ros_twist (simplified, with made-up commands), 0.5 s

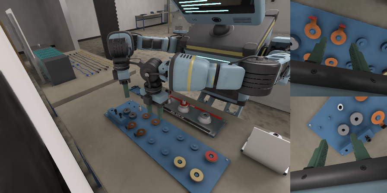R 561 -212 1002, -1 -1 -100, 52 86 -1, 48. L 540 -49 940, -1 0 -100, -2 100 0, 48. Base. Camera 882 293 1347, -55 -64 -54, -72 69 -7

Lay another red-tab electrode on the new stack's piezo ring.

right_twist: {linear: {x: 0.000, y: 0.000, z: 0.000}, angular: {x: 0.00, y: 0.00, z: 0.00}}
right_gripper: {position: 0.048}
left_twist: {linear: {x: 0.002, y: -0.001, z: -0.054}, angular: {x: 0.00, y: 0.00, z: -0.05}}
left_gripper: {position: 0.048}
cmd_vel: {linear: {x: 0.000, y: 0.000}, angular: {z: 0.000}}
